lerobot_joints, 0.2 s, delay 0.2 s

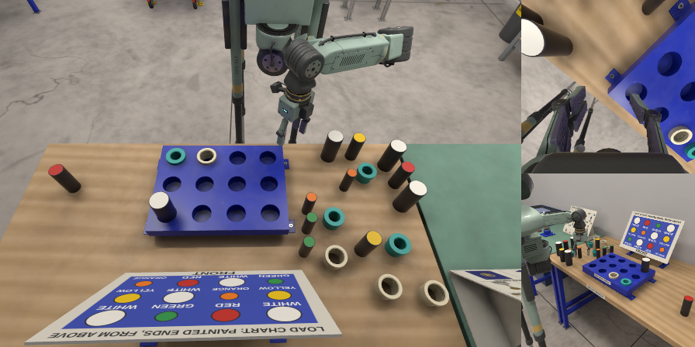R joints -77 104 61 132 -120 -100 -105, 528 35 137, 0 -1 -100, 69 -73 1, 71. Torso joints 618. Base. Camera 1078 -81 770, -54 3 -84, 2 100 3
{"j1.pos": -77.4, "j2.pos": 104.2, "j3.pos": 61.4, "j4.pos": 132.3, "j5.pos": -120.1, "j6.pos": -99.8, "j7.pos": -104.7, "grip.pos": 60, "t1.pos": 618.1, "forward.pos": 0.0, "left.pos": 0.0, "turn_left.pos": 0.0}

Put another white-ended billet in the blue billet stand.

{"j1.pos": -94.2, "j2.pos": 105.1, "j3.pos": 62.5, "j4.pos": 128.6, "j5.pos": -119.3, "j6.pos": -100.9, "j7.pos": -86.0, "grip.pos": 60, "t1.pos": 617.8, "forward.pos": 0.0, "left.pos": 0.0, "turn_left.pos": 0.0}
